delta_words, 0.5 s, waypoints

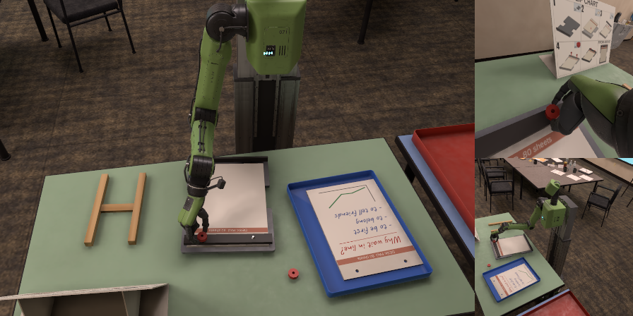R -122 1108 754, 30 93 -18, -70 8 -71, 15, tips 5 28 121, 17 71 124, 7 45 63, -10 43 56. Base. Camera 1170, -1 71 70, 100 1 0

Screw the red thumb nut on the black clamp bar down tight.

R up 1 tipaway 1 ccw 7 tipleft 5 open 10t510491503i498502501m500499510r500497509
